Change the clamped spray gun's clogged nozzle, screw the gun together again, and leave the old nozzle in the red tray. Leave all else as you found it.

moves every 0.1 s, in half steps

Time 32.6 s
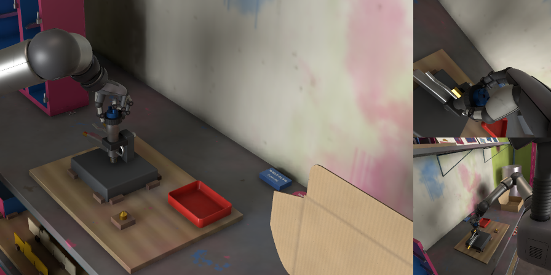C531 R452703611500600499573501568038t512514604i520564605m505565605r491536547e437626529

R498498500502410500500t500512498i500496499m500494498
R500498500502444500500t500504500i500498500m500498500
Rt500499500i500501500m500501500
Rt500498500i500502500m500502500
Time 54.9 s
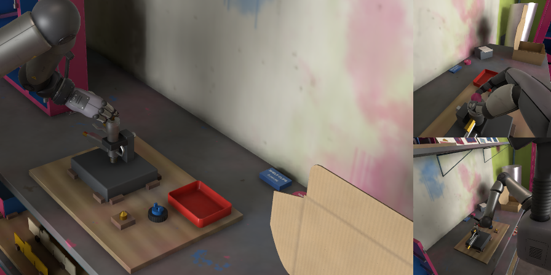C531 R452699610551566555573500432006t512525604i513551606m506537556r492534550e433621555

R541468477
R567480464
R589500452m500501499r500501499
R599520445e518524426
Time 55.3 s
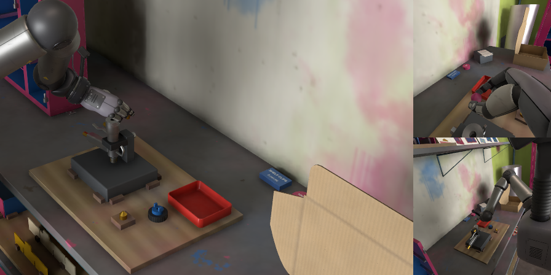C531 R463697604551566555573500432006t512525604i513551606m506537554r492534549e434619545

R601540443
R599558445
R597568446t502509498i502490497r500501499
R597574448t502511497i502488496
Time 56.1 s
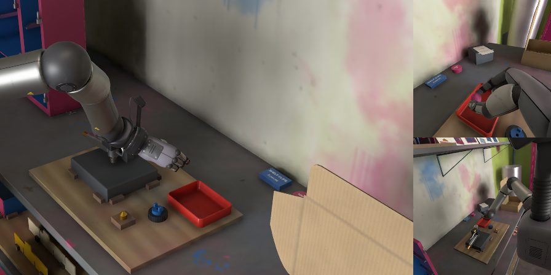C531 R496719586551566555573500432006t513525604i513550605m506538553r492536547e441634533

R575558458
R557544469
R535528479
hold
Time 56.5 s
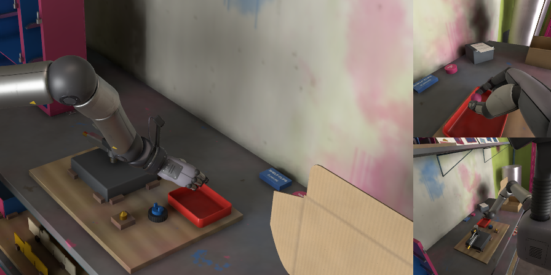C531 R506726581551566555573500432006t513525604i513549605m506538553r492536547e443641533

Rt502513496i502489496r500500499
Rt501508498i501493498
hold
Rr500500501
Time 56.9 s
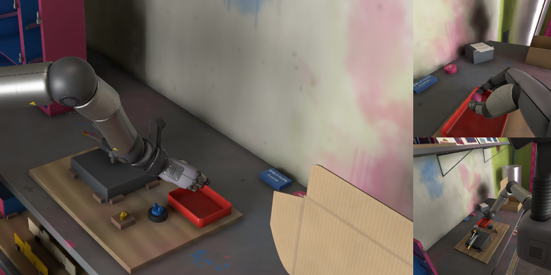C531 R506727581551566555573500432007t513525604i513551605m506538553r492536546e443642533

R498500502m500500501
R498508502
R498520502
R498538502
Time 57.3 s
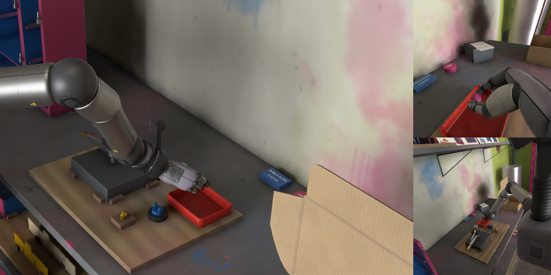C531 R506729581551566555573500432007t513525604i513551605m506537553r492536548e443642534

R498554502
R498558502
R498552500
R498536500
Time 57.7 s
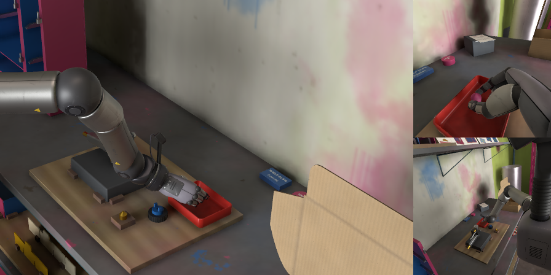C531 R507738581551566555573500432007t513525604i513551605m506537553r492536548e444649537

R498522500t501506498i501494498
R498510500t500502500i500498500
Rt500499500i500501500
Rt500498500i500502500
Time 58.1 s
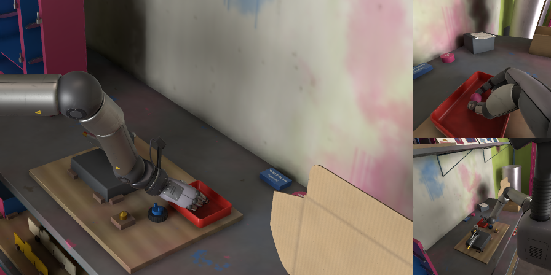C531 R507740581551566555573500432009t513523605i513552606m506538553r492536548e444651539

Rt500497500i500503500
Rt500496500i500504500
Rt500492500i500510500m500500503r500499503
Rt500494500m500499505r500499504
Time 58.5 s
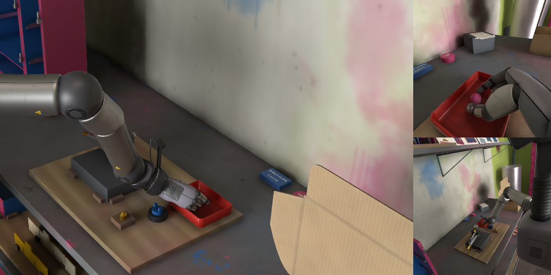C531 R507740581551566555573500432018t513518605i513559606m506537555r492535549e444651539

Rm499500505r500499505
Rm499500505r500499504
Rm500500504r500499504
hold
hold
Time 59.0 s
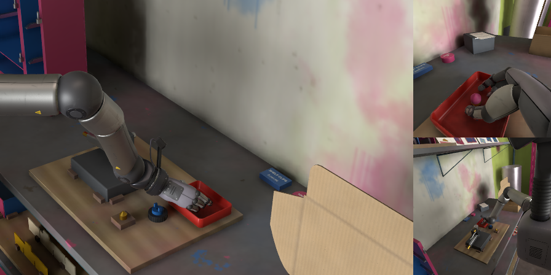C531 R507740581551566555573500432022t513515605i513563606m506537562r492534555e444651539

Rm500500501
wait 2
R498490500496498502500
R498478500490496506500
R496460500482492512500
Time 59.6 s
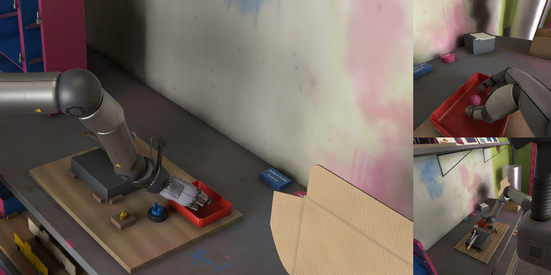C531 R507739581549568554574500433022t513515605i513563606m505537562r492534555e444650538

R488448500474490517500
R468444493467486521500
R442450483463486525500
R413460472463486527500e476416489
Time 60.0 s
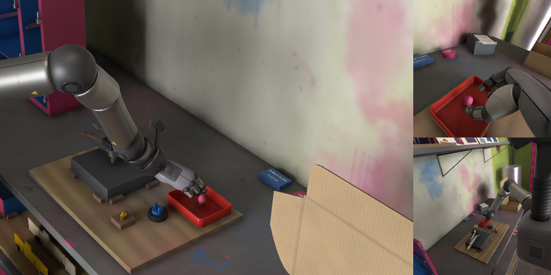C531 R500731579537582543579497439022t513515605i513563606m505537562r492534555e442638538

R393468465463486527500
R381476459461486527500
R375480459461484527500
R379484459461484527500
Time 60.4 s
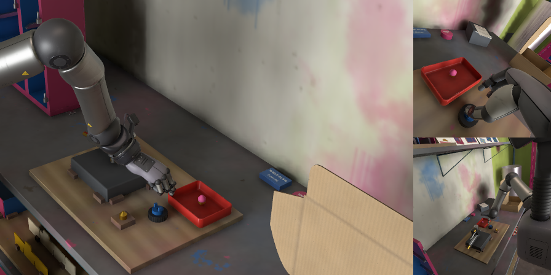C531 R481727572520594526584497446022t513515605i513563606m505537562r492534555e437625537

R385490463461486527500
R401500469463486525500
R419510476465488525500
R444514483473490521500
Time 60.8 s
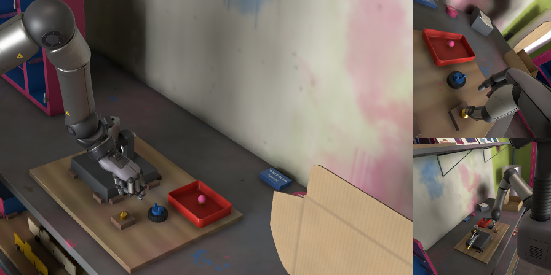C531 R465728566505600507589499454022t513515605i513563606m505537562r492534555e433617542

R462512489478492515500
R478508495
hold
hold
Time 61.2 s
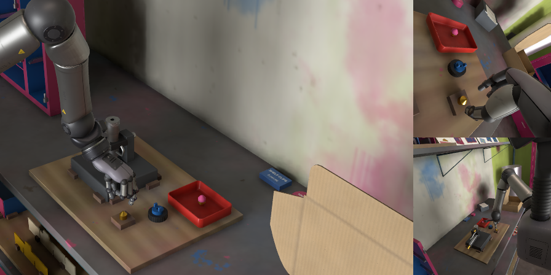C531 R461729565500600500590500456022t513515605i513563606m505537562r492534555e432617546

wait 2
Rt500499500i500502500
Rt500494501i501508501m499500510
Rt500485501i503517501m499508527
Rt500479499i505519499m499532539
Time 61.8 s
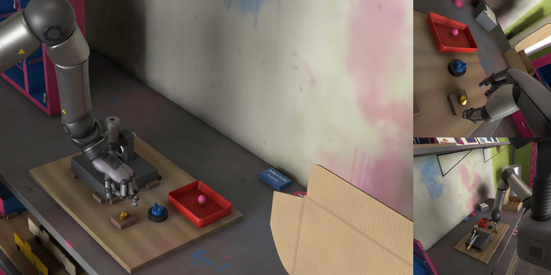C531 R461729565500600500590500456040t512505606i515576607m504539582r492534555e432617546

Rt500481498i503515498m500550531
Rt500488498i504510498m501538516
Rm501523502
Rm501510499
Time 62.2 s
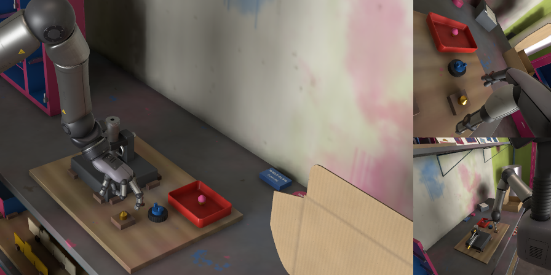C531 R461729565500600500590500456080t512490603i519588605m505585606r492534555e432617546

hold
R498502500t500507501i500492501m500491500
R498510500t500511501i500488501m500488500
R500522500t500514501m500489500
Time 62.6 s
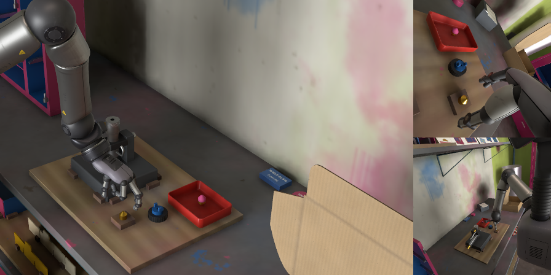C531 R461730565500600500590500456067t513498605i519577607m505578606r492534555e433617547

R502536502t500512500m500489500
R502544502t500511500i500494499m500488500
R502544502t500512500i500491500m500488500
R500534500t500504500i500497500m500494500
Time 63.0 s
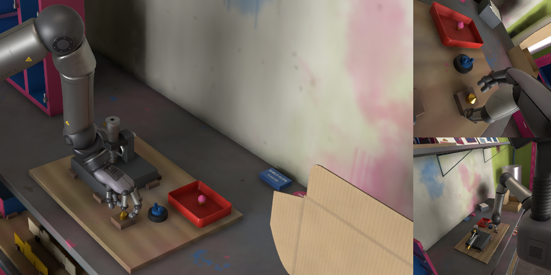C531 R462737565500600500590500456042t512512605i520569606m505565606r492534555e436623549

R500522500500500500500t500503500i500497500m500494500
R498512500t500503500i500496500m500494500
Ri500496500m500494500
Rt500504500i500495500m500494500
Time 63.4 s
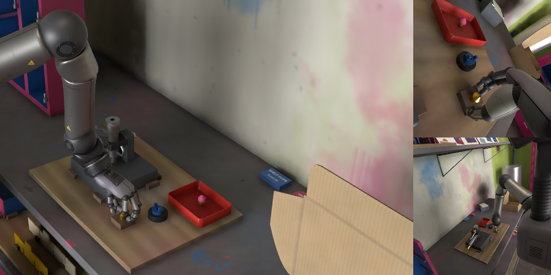C531 R462740565500600500590500456034t512515605i520566606m505558606r492534555e437626550

Rt500505500i500494500m500494500
Rt500505500i500493500m500494500
Rt500505500i500493500m500494500
Rt500505500i500493500m500494500
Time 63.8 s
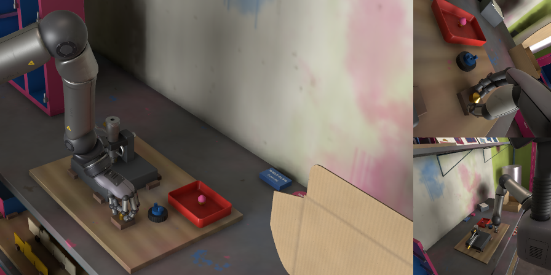C531 R462740565500600500590500456021t513521605i520558606m505551606r492534555e437626550

Rt500505499i500493499
Rt500505499i500493499m500499499
Rt500505500i500494500m500500499
Rt500499500i500495500
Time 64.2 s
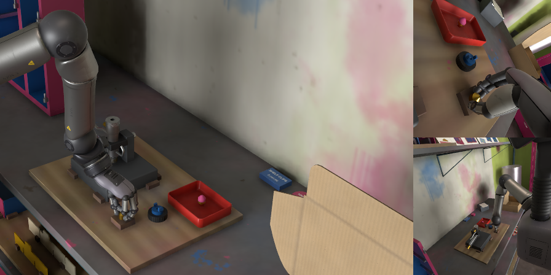C531 R462740565500600500590500456013t513525605i520551606m505551606r492534555e437626550

Rt500502500i500499500m500497499
Rt501507498i499497499m500494498r500500499
R498496500t501512497i499496498m499493497r500500497
R498492500
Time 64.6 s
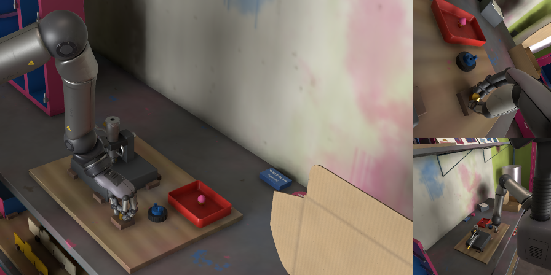C531 R462740565500600500590500456011t513525604i520550605m505549605r492534553e437626550

R498482502t501512497i499494498m500493498
R498470504r500500498e490478486
R494450516r500500498
R491432530t501512496m499493497r500500498
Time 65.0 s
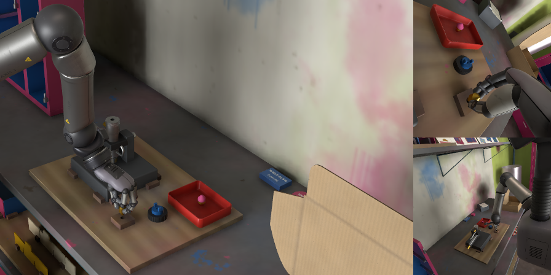C531 R462734566500600500590500456011t513525605i520549605m506549606r492534551e435623548

R487414550t501513496r500500498
R484402566r500500498
R482394578m500492496r500501498
R480390583r500501498
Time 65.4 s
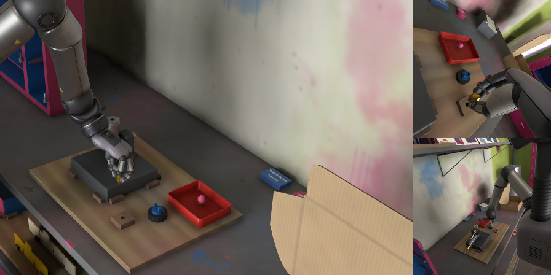C531 R459718576500600500590500456011t513526604i520550605m505549606r492535549e428612550

R480388585
R478392587
R476402595t500513496m499493497r500501499
R477416603t500515495i499493497m499492496
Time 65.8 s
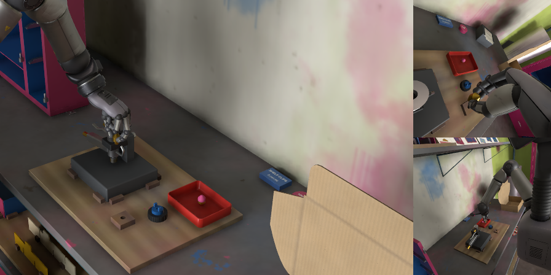C531 R456701591500600500590499456011t513526604i520550605m505549606r492536547e420604551

R475440609t500516495i499492497
R475464607
R478488591
R484504566
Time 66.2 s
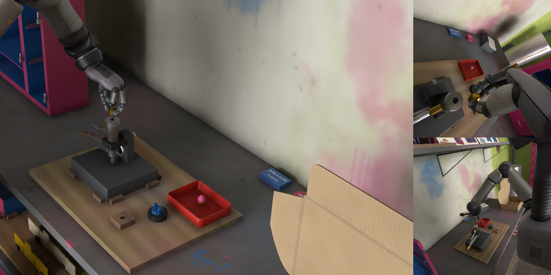C531 R453695607500600499590500456010t513526604i520549605m505549606r492536547e417604559

R489512540
R494514518
hold
R498504502
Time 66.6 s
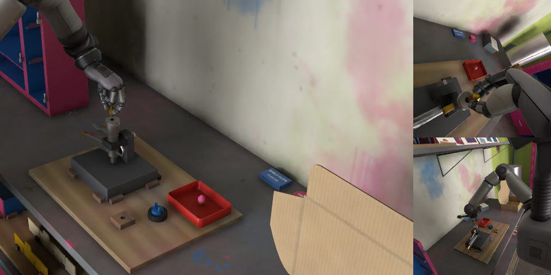C531 R452697611500600499590500456010t513526604i520549605m505549606r492536547e417606564

hold
hold
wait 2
R500500498
R500502498
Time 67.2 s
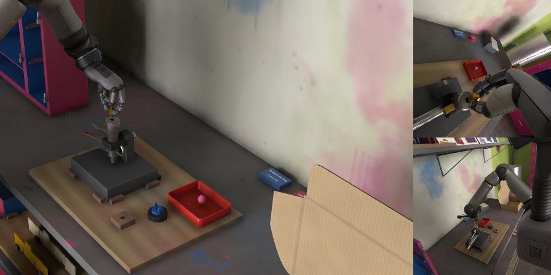C531 R452698611500600500590500456010t513526604i520549605m505549606r492536547e417606564

R500504496
R500508498
R500510498
R498514500
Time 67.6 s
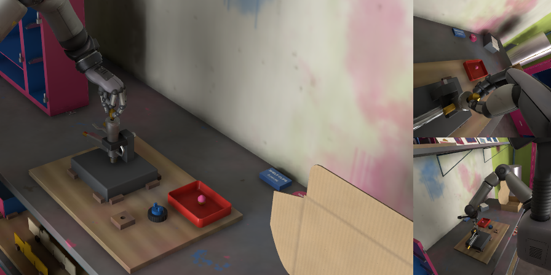C531 R452699611500600500590500456010t513526604i520549605m505549606r492536547e418607564

R498516500
R498514500
R498510500
R498506500
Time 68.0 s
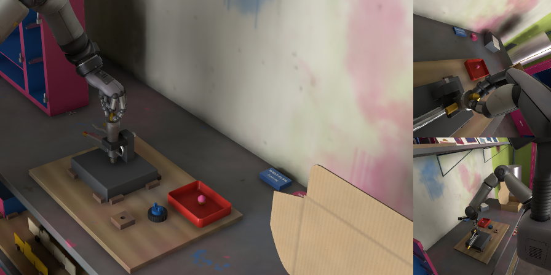C531 R452702611500600500590500456010t513526604i520549605m505549606r492536547e418608565

hold
hold
hold
Rt501512496i499494498m500494497
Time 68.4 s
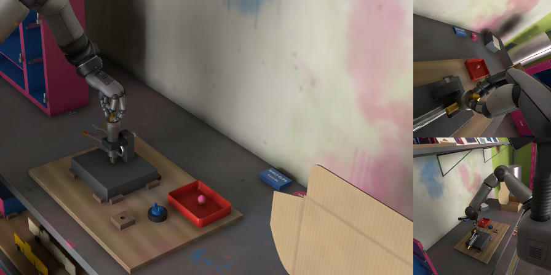C531 R452702611500600500590500456010t513526604i520549605m505549606r492536547e418608566

Rt500504499i500498499m500498499
Rt500499500i500501500m500501500
Rt500498500i500502500m500502500
Rt500497500i500503500m500503500
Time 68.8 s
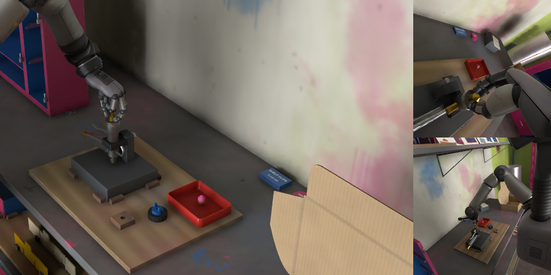C531 R452702611500600500590500456015t513523605i520551605m505551606r492536547e418608566

Rt500496500i500504500m500504500
Rt500489500i500512500m500514500r500499504
Rt500492500i500512500r500498505
Rm500509499r500498506
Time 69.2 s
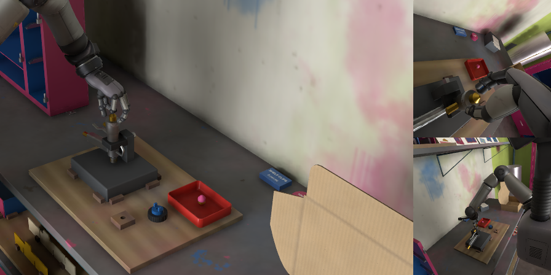C531 R452702611500600500590500456035t512515605i520562605m505563606r492534551e418608566

Rr500499505
hold
hold
Rr500500501
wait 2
R498494500502502498500
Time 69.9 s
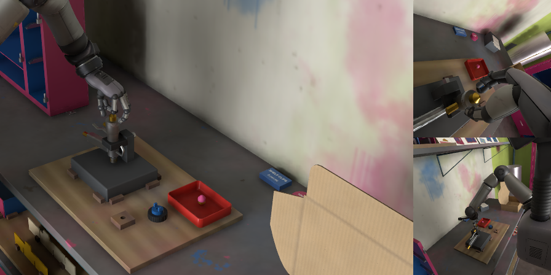C531 R452702611500600500590500456038t512514605i520564605m505565605r492534555e418608566

R498488498506504496500
R498478494512508490500
R502468482518512486500
R513466458523516479500
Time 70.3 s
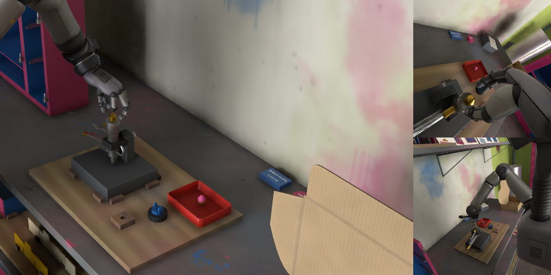C531 R453699609506600506588498452038t512514605i520564605m505565605r492534555e417606564

R522472431527520475500
R534492405531522473500
R541516391533524471500
R545546387533524471500
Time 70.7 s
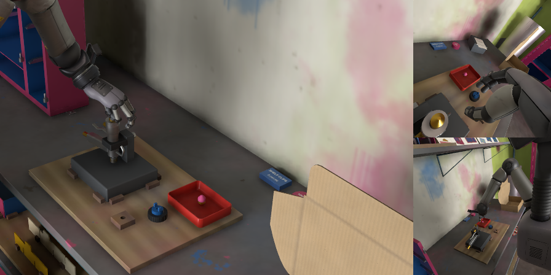C531 R459698594523595522580494441038t512514605i520564605m505565605r492534555e415601555

R543568391531524473500
R543584397531522473500e568552480
R541592401531522473500e585576472
R542596405533522471500
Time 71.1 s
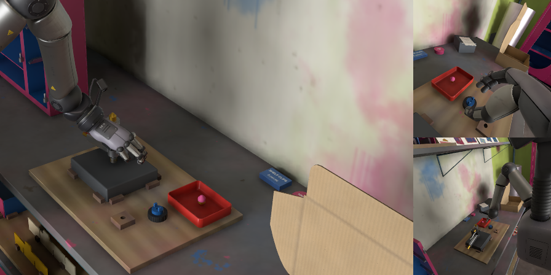C531 R468711577540585534571495430038t512514605i520564605m505565605r492534555e424607551

R536596413533522471500
R528590431533522471500
R519582450529520473500
R509566472523518477500
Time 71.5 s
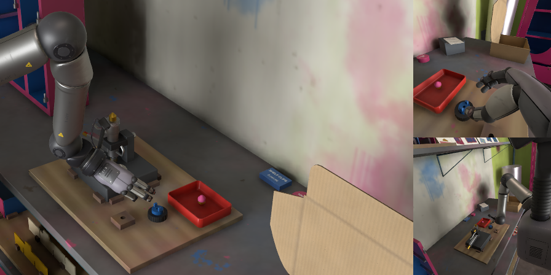C531 R473724567555572542562498422038t512514605i520564605m505565605r492534555e437625546

R502548488518512484500
R498526498
hold
hold
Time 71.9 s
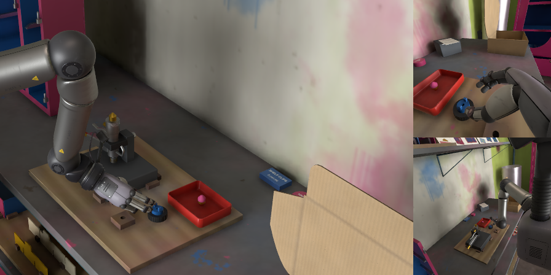C531 R474731565562565544558500418038t512514605i520564605m505565605r492534555e441634546

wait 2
Rt500497500i499504501m500496499
Rt500490501i497512501m499483490
R498498500t500482500i494519500m499477476
Rt500480498i494518498m500478465
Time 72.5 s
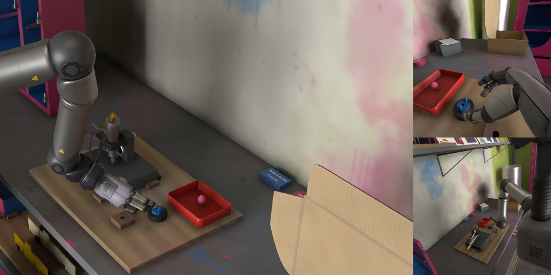C531 R474731565562565544558500418045t512504605i517577607m504548594r492534555e441634546

Rt500485498i495512497m501489470
Ri498506498m501496486
Ri499503499m501498494
Rm500499496
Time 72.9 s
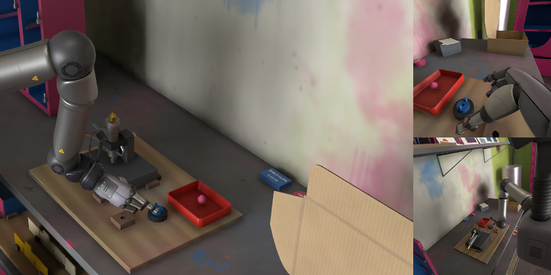C531 R474731565562565544558500418060t512490603i513589604m505537566r492534555e441634546

hold
R500500502500502500500t501504501i500491502
R504504504t501512501i500483502
R508512510500504500500t500515501i500485501
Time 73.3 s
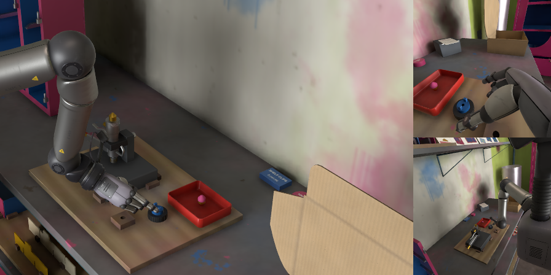C531 R474731566563565544557500418051t513494604i513580606m505536562r492534555e441635546

R516524518500508500500t500513500i500489500
R523534523500510500500t500512500i500491500
R527536523500510500500t500506500i500495500
R525532519500508500500t500508500i500493500
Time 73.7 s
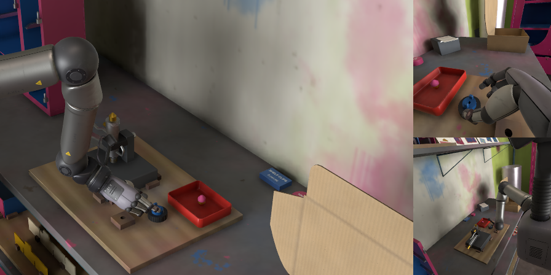C531 R478736568565565540553500415029t513510605i513567606m505536562r492534555e442640550

R518522514t500510500i500488500
R510514508t500510500i500488500
R504506506t500510500i500494500
Rt500502500i500497499
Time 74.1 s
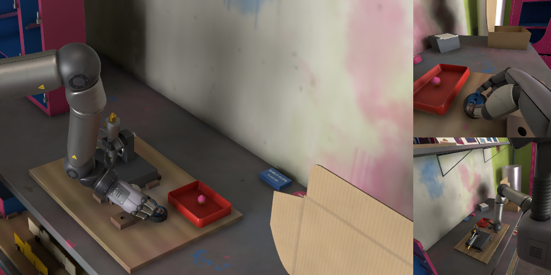C531 R480739570565565539551500414015t513519605i513556606m505536562r492534555e442643552

Rt500504499i501492498r500500499
Rt501510497i502485496m500500498r500500498
Rt501516495i502482494m500500497r500500497
Ri502484495
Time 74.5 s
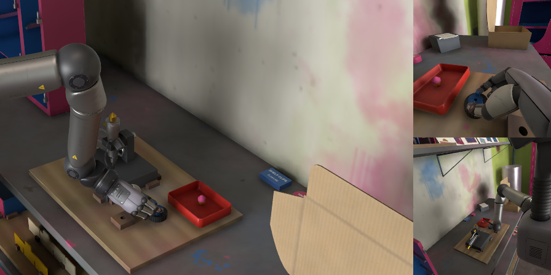C531 R480739570565565539552500414011t513521604i513553605m505536560r492534553e442643552

Rt501517495m500500497r500500498
Ri503484495r500500498
R498496500m500500497r500500498
R498494500
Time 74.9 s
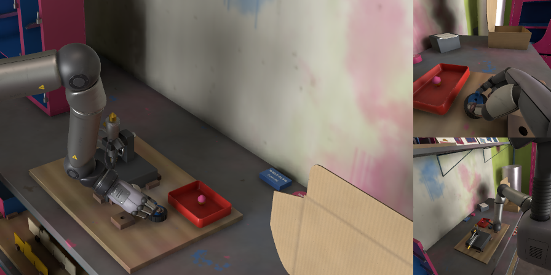C531 R480739570565565539552500414011t513521604i514553605m505536557r492534551e442643552

R498484500i502483494m500500497r500500498
R496472502
R492452508
R484430518500498500500m500501498r500501498
